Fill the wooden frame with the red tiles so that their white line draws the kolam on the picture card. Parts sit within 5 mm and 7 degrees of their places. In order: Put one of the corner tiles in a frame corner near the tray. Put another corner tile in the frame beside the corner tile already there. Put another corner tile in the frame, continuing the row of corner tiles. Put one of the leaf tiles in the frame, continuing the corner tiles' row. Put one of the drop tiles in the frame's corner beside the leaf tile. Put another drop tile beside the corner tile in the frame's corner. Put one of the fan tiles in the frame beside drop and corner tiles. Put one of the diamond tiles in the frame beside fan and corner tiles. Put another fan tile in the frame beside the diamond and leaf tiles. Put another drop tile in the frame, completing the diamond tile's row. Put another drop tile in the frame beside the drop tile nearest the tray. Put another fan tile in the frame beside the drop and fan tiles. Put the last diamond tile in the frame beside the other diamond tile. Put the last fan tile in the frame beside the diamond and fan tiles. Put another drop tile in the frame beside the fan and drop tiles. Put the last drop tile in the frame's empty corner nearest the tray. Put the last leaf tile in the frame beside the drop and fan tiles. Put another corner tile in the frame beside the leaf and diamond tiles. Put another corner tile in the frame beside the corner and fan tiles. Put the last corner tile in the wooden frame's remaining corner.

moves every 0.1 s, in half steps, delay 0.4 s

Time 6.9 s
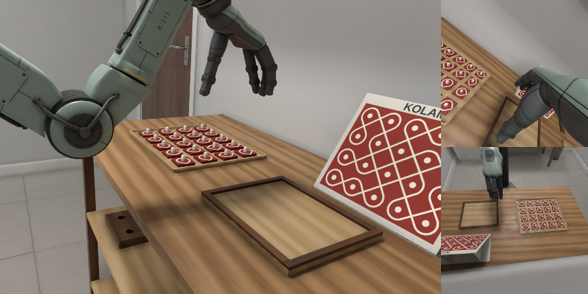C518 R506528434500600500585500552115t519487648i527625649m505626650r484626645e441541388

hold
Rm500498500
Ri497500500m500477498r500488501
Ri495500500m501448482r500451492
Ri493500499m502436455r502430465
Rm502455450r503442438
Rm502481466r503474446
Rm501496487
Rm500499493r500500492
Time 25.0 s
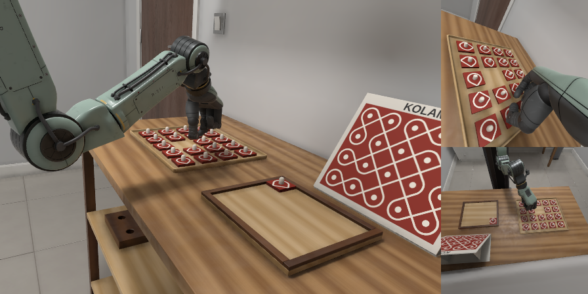C518 R486571480501600499533500594006t522539629i524574631m508552589r487548580e425550394

R423512570501478501500
R434518561501482501500
R448522547503486500500
R468522530503490500500
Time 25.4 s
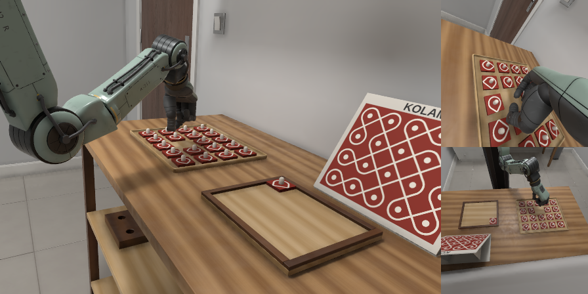C518 R467571495500600499518501598006t522539629i524574631m508552589r487548580e422549400

R485520513
R494514505501498501500
R499508501
hold
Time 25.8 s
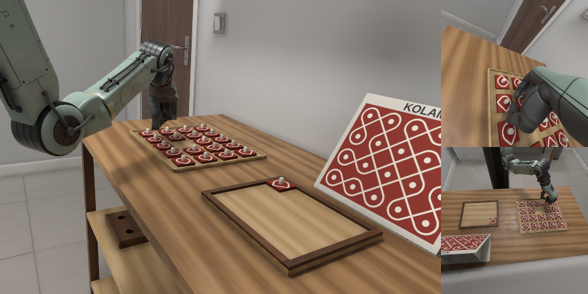C518 R454576507501600499505501600006t522539629i524574631m508552589r486548580e420548405

R501502499
hold
hold
hold
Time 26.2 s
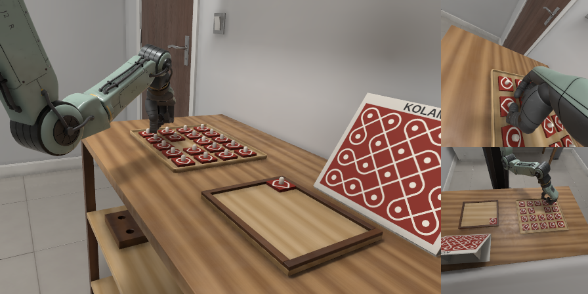C518 R453578509500600500503500600006t522539629i524574631m508552589r486548580e420548406

R501508499
R501518499
R501522499
R501520499
R500516500
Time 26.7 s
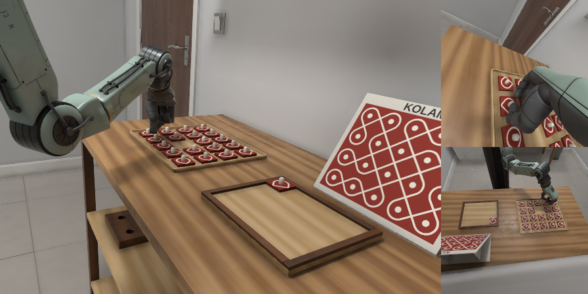C518 R453579509500600500504500600006t522539629i524574631m508552589r487548580e420548405

R500510500
hold
R500502500
Rt500501500i500499500
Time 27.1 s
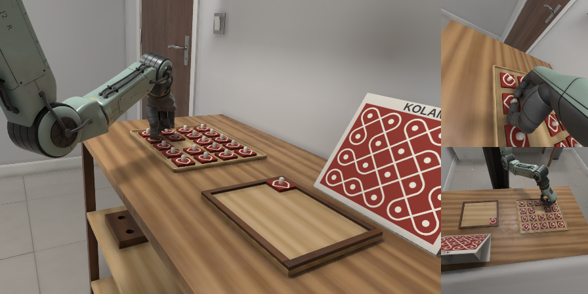C518 R453583508500600500504500600006t522538629i524574631m508552589r487548580e419548404

Rt500505500i501496501
hold
Rt500504500i500496501
Rt500498500i500495500
Rt500499499i500499499
R500502500t500502498i500498499m500500499r500500499
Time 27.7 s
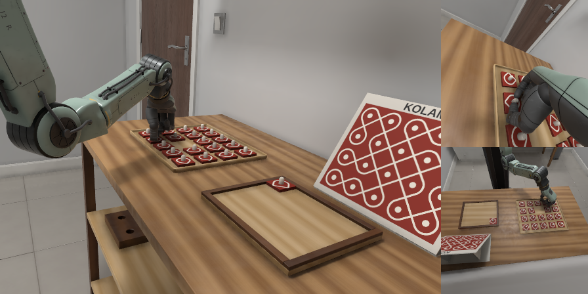C518 R453584509500600500504500600003t522540629i524573630m508552589r487548580e419548404

Rt501506497i501497498m500500496r500500496
Rt501507497
Ri501496498m500500496r500500496
Rm500500496r500500497
Ri500495498m500500496r500500497
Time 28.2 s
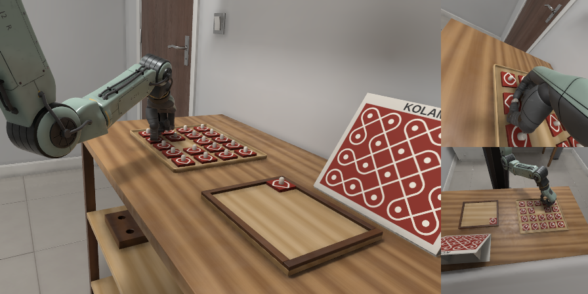C518 R453584508500600500504500600001t522540629i524569630m508552589r486548579e419548404

Rm500500496r500501497
R500498500
R500492500m500500496r500501497
R501484499
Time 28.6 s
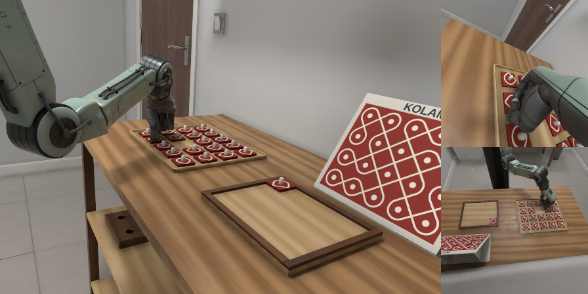C518 R453584508500600500504500600000t522542628i525568630m508553584r487548574e419548404

R507472493500504500500m500501497r500501497
R515462484500510500500
R530456470500518500500
R543454455500526500500t500505498r500501499
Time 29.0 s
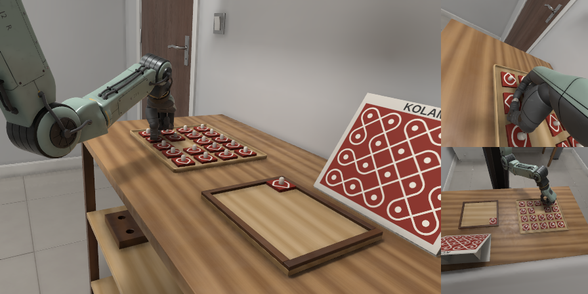C518 R453583508500600500504500600000t522542628i524568630m508553579r486550571e419548404

R558456442499532501500
R568462435497536500500
R574470433499538499500
R575476431499538499500
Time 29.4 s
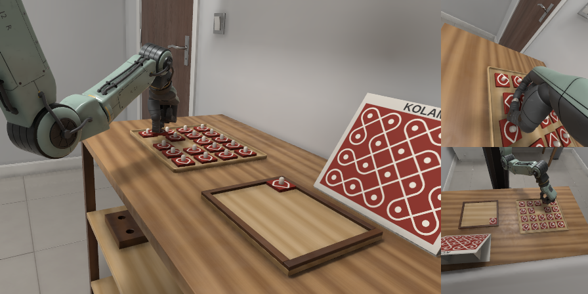C518 R457576505500600500511500599000t522542628i524568630m508554576r486550568e420549403

R580484430497538500500
R581490429499538501500
R583494427499538499500
R584498426499538499500
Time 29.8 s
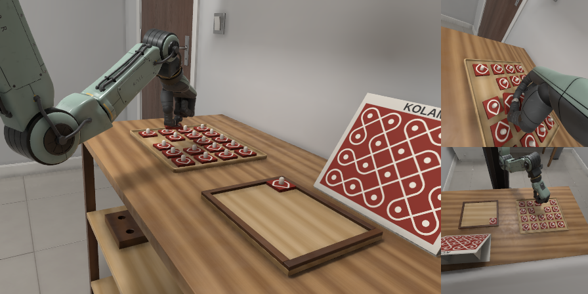C518 R471567491500600501537499593000t522542628i524568630m508554576r486551567e421550398

R583502424497536500500
R581504423497536500500
R581506423499536499500
R580508421499536499500
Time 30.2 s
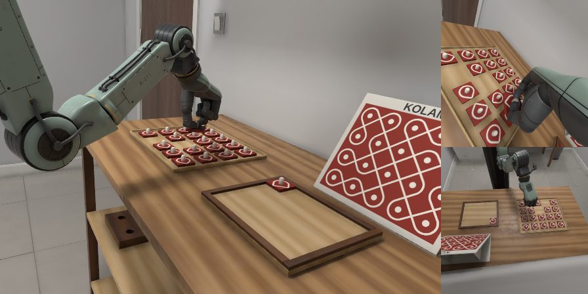C518 R488564476500600501562500579000t522542628i524568630m508554576r486551567e423550394

R579510420499538499500
R579510420499538499500
R577512419499536499500
R576514420499536499500
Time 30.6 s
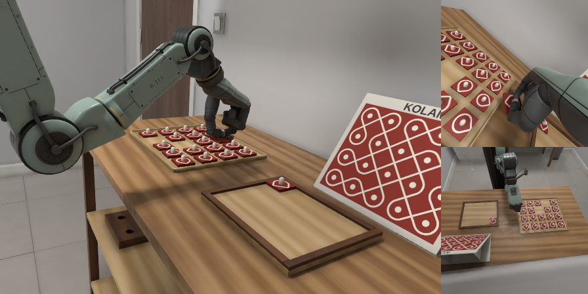C518 R506565459499600501581500559000t522542628i524568630m508554576r486551567e426550391

R574518418497538497500
R570520420497538497500
R561522431499532499500
R549524444499526499500
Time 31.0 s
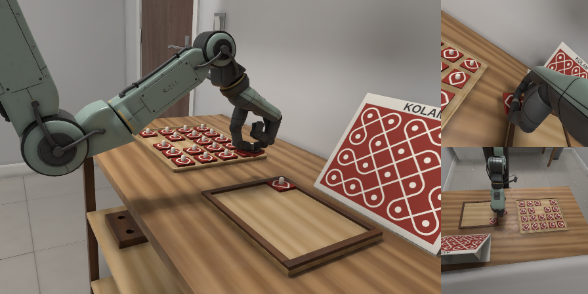C518 R523567441499600501594501534000t522542628i524568630m508554576r486551567e430549389

R533524465499518499500
R518520481499510499500
R508514490
R502508496499502499500
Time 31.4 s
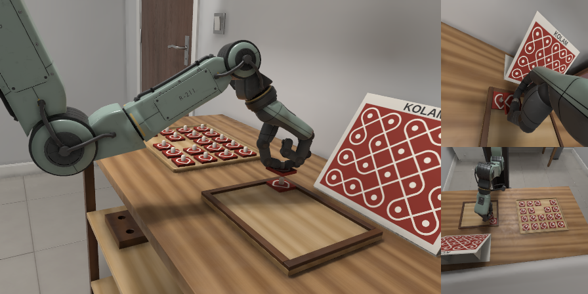C518 R538571424499600501600501508000t522542628i524568630m508554576r486551567e436548387

hold
R500502500
hold
hold
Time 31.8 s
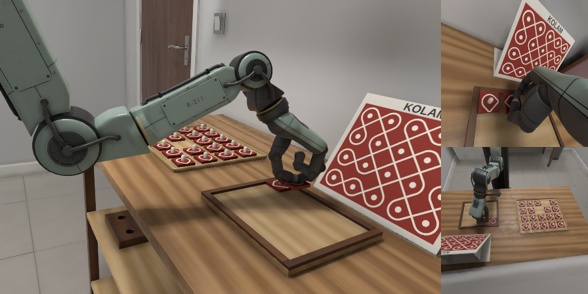C518 R543575419500600500600500499000t522542628i524568630m508554576r486551567e437548387

hold
R504510504500502494500
R510522508502506490500
R505526506
R501522501
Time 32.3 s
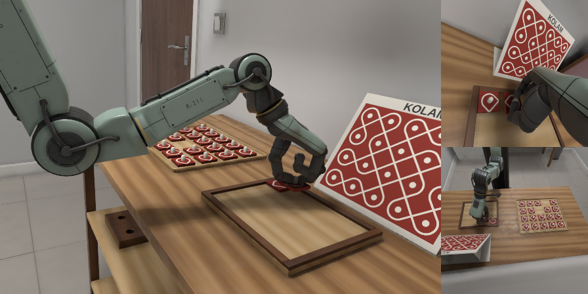C518 R543576419500600500600500498000t522542628i524568630m508554576r486551567e437548386

R500516500
R501510501
R503504506
R502502509
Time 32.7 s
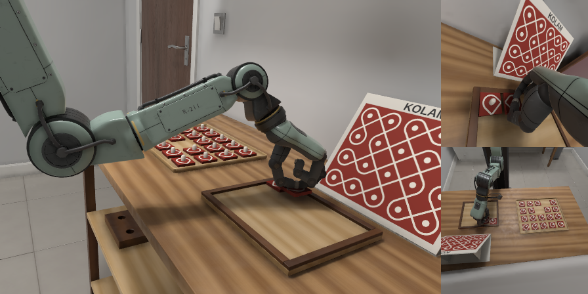C518 R545579420504600501600496496000t522542628i524568630m508554576r486551567e435548386

hold
R501502501t501504499i501495497
hold
R500500500
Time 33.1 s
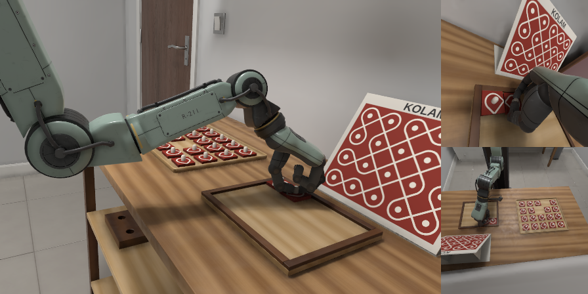C518 R545582420504600501600496496000t522542628i524568630m508554576r486551567e435549386

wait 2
Rt501502500i501497499
Rt500501500i500499500
Rt500499500i500501500
hold
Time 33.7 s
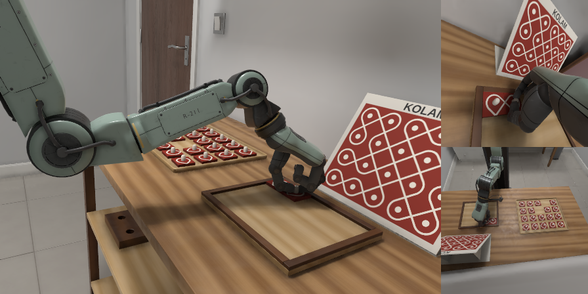C518 R545582421504600501600496496000t522542628i525568630m508554576r486551567e435548387

Rt500499500i500501500
Rt500498500i500501500
Rt500497500i499503500
Rt500497500i499503499
Rt500497500
hold
R500496500i500499500
R500488500
R498478504t501500501i500500501m500499503r500499503
R495466510499498501500t501501501i500501501m500500507r500499506
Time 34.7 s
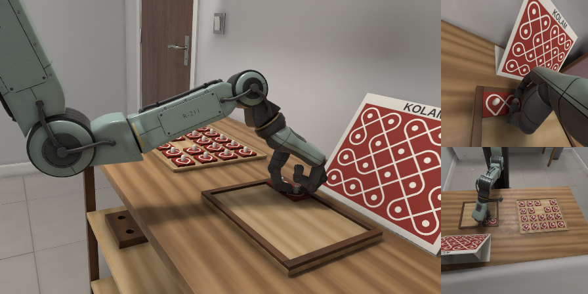C518 R545582421504600501600496496006t522538628i524573629m508554576r486551567e435548387

R489462526500492503500i500502501m500500507r500499506
R479468551500484503500m500500507r500499507
R468476575499478501500t500501500m500499506r500499506
R461482590498476504500m500499505r500499505
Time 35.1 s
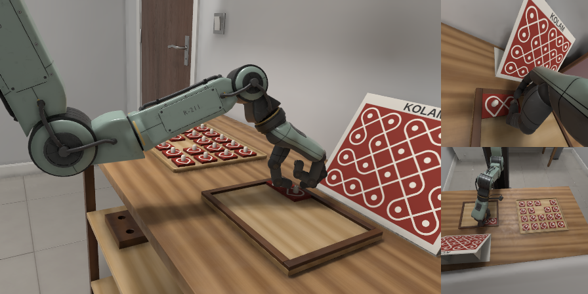C518 R545579422504600501600496496007t522537628i524572630m508553578r486551569e435548387

R457490599498474504500
R457494601500472503500
R456498600500472503500
R456498600500472503500
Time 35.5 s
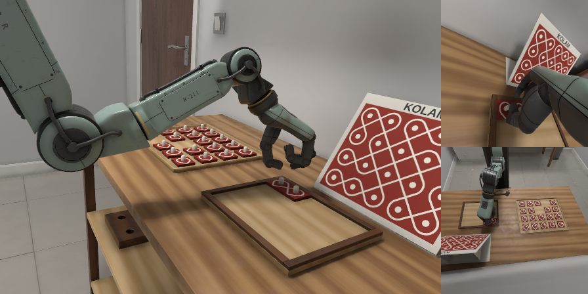C518 R539572434503600500600497509006t522538629i524574631m508552587r487549578e436547390

R456498600501474501500
R455500598501474501500
R455502598501474501500
R456498600501474501500
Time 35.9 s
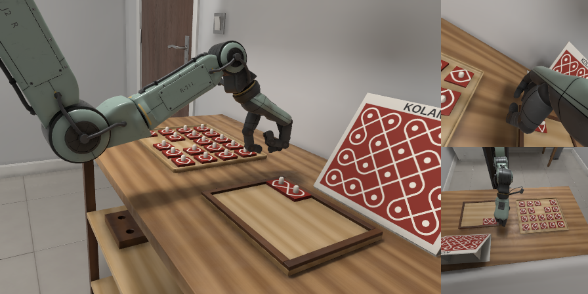C518 R529571456501600499596500529005t522538629i524574631m508552589r487549580e436546396

R456498597503474500500
R456498600503474500500
R455500598501474501500
R455498598501474501500
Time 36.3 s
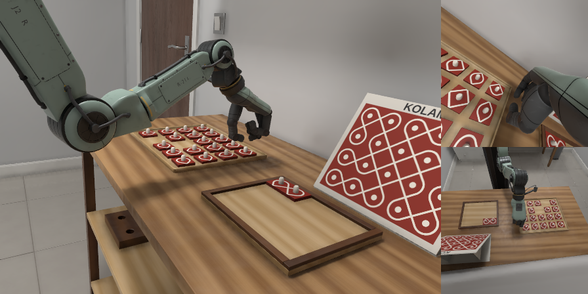C518 R519571478500600499588500548005t522538629i524574631m508552589r487549580e436544404

R456500597503474500500
R457500599503474500500
R455500598503474500500
R456500600503472500500
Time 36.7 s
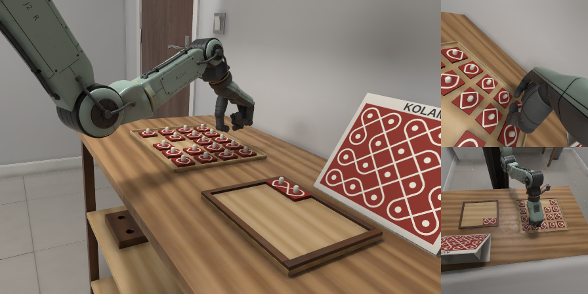C518 R509571501500600499577501564005t522539629i524574631m508552589r487549580e437540414

R457506599503472500500
R457508599501472499500
R461514587501476499500
R468518572503480500500
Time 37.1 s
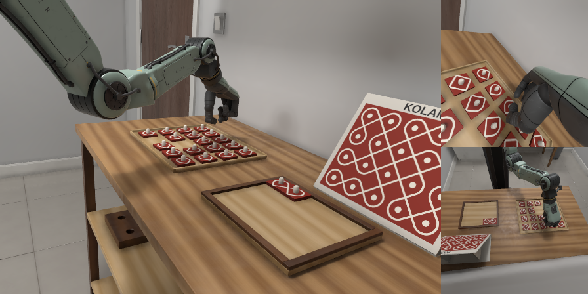C518 R499571523500600499562501579005t522539629i524574631m508552589r487549580e438534425

R476522551503484500500
R489522529503492500500
R497520514503496500500
R501512504
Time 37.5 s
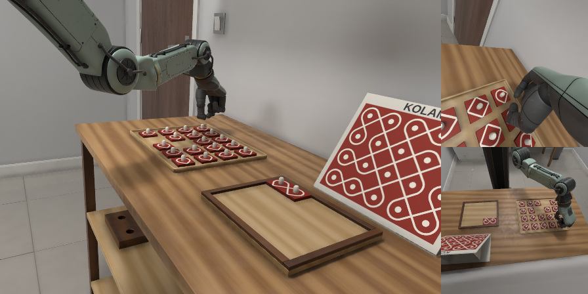C518 R490574543500600499545501589005t522539629i524574631m508552589r487549580e439524438

hold
R501502499
hold
hold
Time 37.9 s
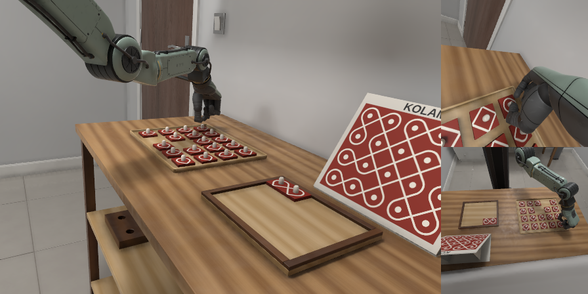C518 R487578549500600499539501592005t522539629i524574631m508552589r487549580e440518444

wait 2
R500508500
R501516499
R501520499
R501520499
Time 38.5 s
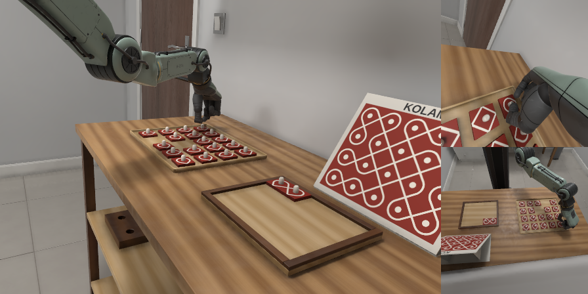C518 R488579549500600500539500592005t522539629i524574631m508552589r487549580e440518443

R499516499
R500508500
hold
R500500500
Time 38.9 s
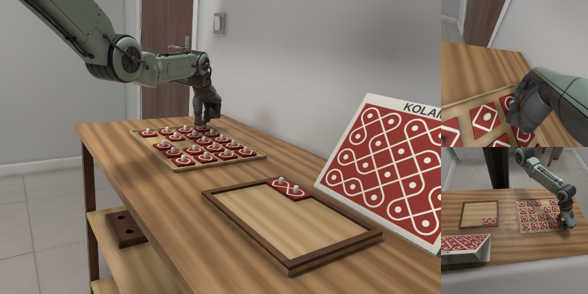C518 R488581549500600500539500592005t522539629i524574631m508552589r487549580e440518443

Rt500501500i500498500
Rt500504500i500495500
hold
Rt500504500i501495500
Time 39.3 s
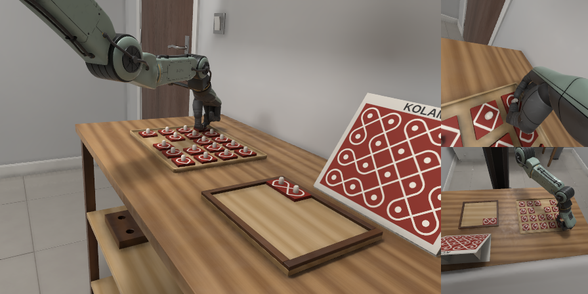C518 R488584549500600500539500592005t522539629i524574631m508552589r487549580e441517444

Rt500499500i500499500
Rt500501498i500498498m500500499r500500499
Rt500503497i500496497m500500496r500500496
Rt501505497i501495497
Rm500500496r500500496
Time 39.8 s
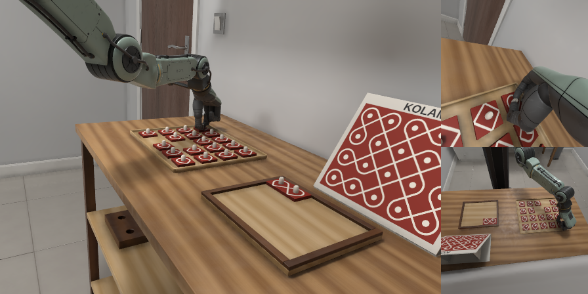C518 R488584549500600500539500592000t522542629i524570631m508552589r487549580e440518444

Rt501505499m500500496r500500497
Rm500500496r500500497
R500500500m500500496r500501497
Rt500505498i501495498m500500496r500501497
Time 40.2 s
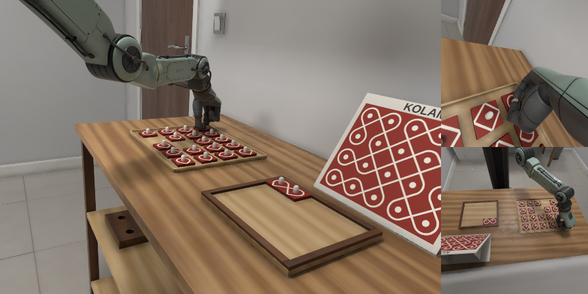C518 R488584549500600500539500592000t523542627i525569630m508552585r487549576e440518444

R500498500
R500492500m500501497r500501497
R500484497
R503470492500502500500
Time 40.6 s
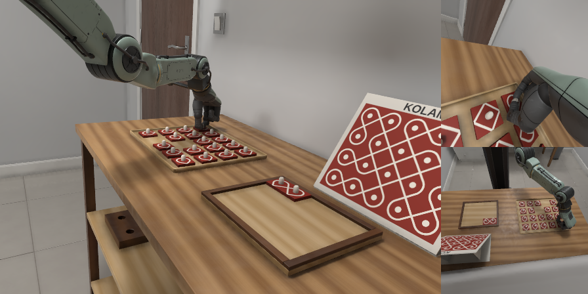C518 R488584549500600500539500592000t523542628i525569630m508552580r487549572e440518444

R508460482500506500500m500501499r500501498
R516456461500514500500
R525458439499522501500
R533462421499528501500
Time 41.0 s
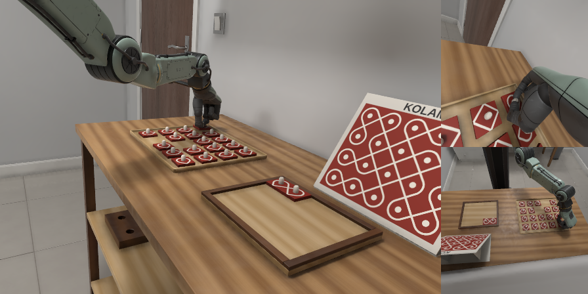C518 R488581549500600500539500592000t522542628i525569630m508553577r487551569e440518443

R540468407499530501500
R543476401499532501500
R544484400499534501500
R544490397497532500500
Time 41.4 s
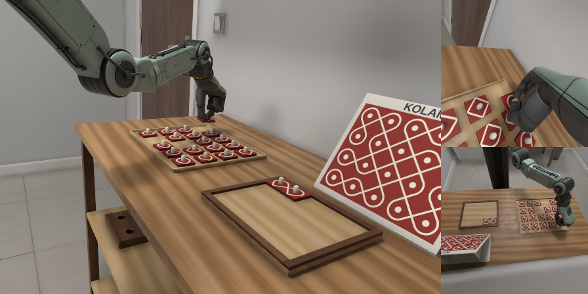C518 R492572538500600500551499586000t522542628i525569630m508554576r486552567e439525437

R546494399497532500500
R547496397497532500500
R547498397497532500500
R546500399499532501500
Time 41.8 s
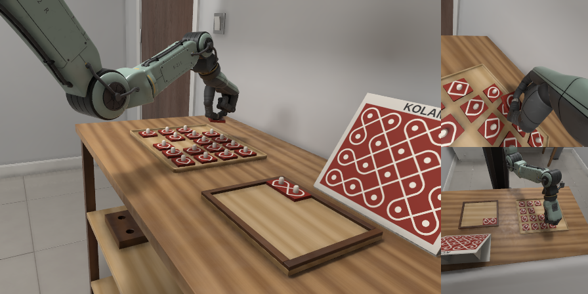C518 R501567517500600501570499571000t522542628i525569630m508554576r486552567e437534425

R546502399499530501500
R547504397497530500500
R547504397497530500500
R546506399497530500500
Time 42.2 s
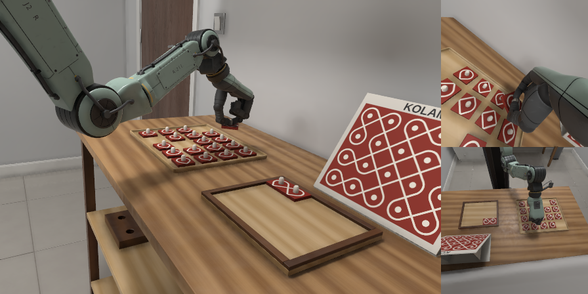C518 R511566494500600501585499552000t522542628i525569630m508554576r486552567e436540414

R547506397497530500500
R546506399497532500500
R546506399497532500500
R546506399499530501500
